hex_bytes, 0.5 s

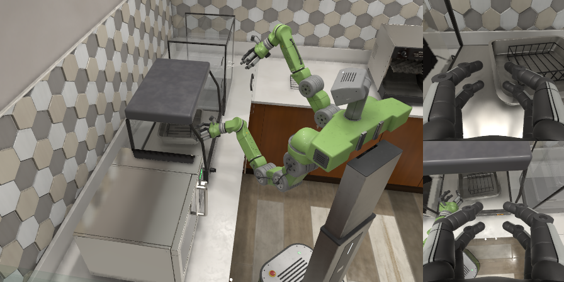R 186 857 1665, -68 73 13, 19 0 98, 30, tips 19 -23 147, 18 23 147, -18 23 147, -18 -23 146. L -89 1187 1461, -93 33 15, 17 4 98, 32, tips 18 24 146, 18 -24 146, -18 -23 147, -18 24 147. Camera 2323, 0 65 76, 100 0 0

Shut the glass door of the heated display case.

800800800800800800C2680080080080080080080080080080080080054E7153067C98419DABF1800800800800800800800800800800800800
